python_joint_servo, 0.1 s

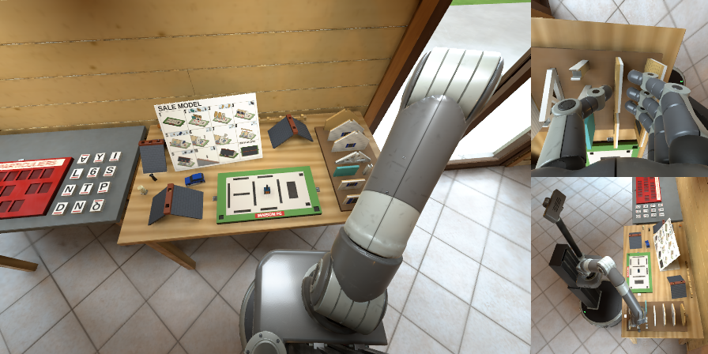R joints 22 40 -17 98 -3 54 116, 508 -327 77, -7 -1 -100, -99 -12 7, 24, tips 0 -24 176, 30 22 178, 0 23 178, -30 22 178. Torso joints 768. Base. Head 1 57. Camera 11 158 811, 55 1 -83, 2 -100 0
arm.servo_j([0.387, 0.701, -0.289, 1.718, -0.059, 0.942, 2.018])
arm.gripper.move(0.024)
arm.move_thumb(0.000, -0.024, 0.176)
arm.move_index(0.030, 0.022, 0.178)
arm.move_middle(0.000, 0.023, 0.178)
arm.move_ring(-0.030, 0.022, 0.178)
torso.move(0.768)
base.move(0.000, 0.000, 0.000)
head.move(0.023, 0.988)

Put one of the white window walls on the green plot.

arm.servo_j([0.390, 0.719, -0.286, 1.722, -0.043, 0.914, 2.021])
arm.gripper.move(0.016)
arm.move_thumb(0.000, -0.019, 0.176)
arm.move_index(0.030, 0.017, 0.178)
arm.move_middle(0.000, 0.019, 0.178)
arm.move_ring(-0.030, 0.017, 0.178)
